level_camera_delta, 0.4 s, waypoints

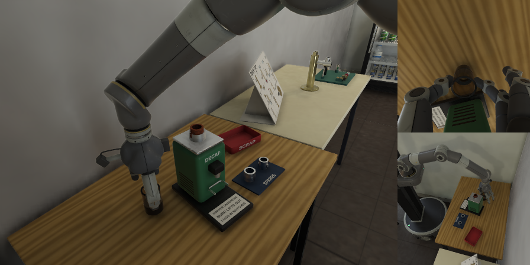R -154 476 501, 0 100 0, -34 0 94, 42, tips 0 -34 176, 30 94 177, 0 32 177, -30 95 176. Camera 544, -3 51 86, 100 6 0

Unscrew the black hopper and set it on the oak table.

R500503500500500500486t500530489i500500500m500457481r500500500
